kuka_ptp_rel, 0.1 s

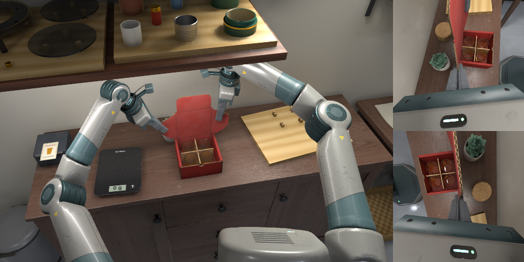R joints 102 18 -85 63 -81 96 -28, 746 -94 171, 4 13 -99, 96 -26 1, 2. L joints 79 29 -50 80 -93 93 -26, 737 118 154, 16 -51 -85, -96 -28 -1, 2. Torso joints 548. Base. Camera -69 126 961, 69 -11 -72, -17 -99 -1

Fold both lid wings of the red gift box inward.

R: PTP_REL {A1 0.14, A2 0.41, A3 -0.22, A4 1.35, A5 -0.27, A6 -0.45, A7 4.64}
R: GRIP(3.5)
L: PTP_REL {A1 -0.05, A2 0.43, A3 -0.31, A4 2.34, A5 -1.42, A6 -0.26, A7 5.43}
L: GRIP(3.6)
